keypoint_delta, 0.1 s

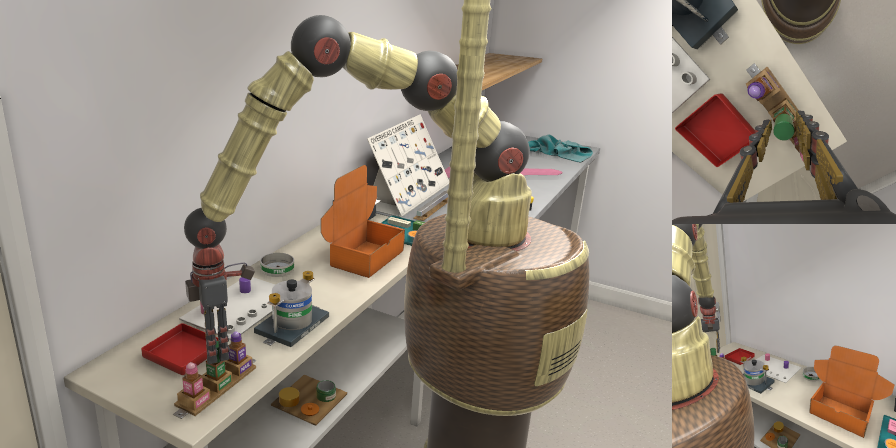R -249 809 1189, 0 100 0, 40 0 -91, 40. Base. Camera 913, 1 40 92, 100 -1 0

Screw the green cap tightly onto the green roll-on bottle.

R501501500508500458491500542 B500500500
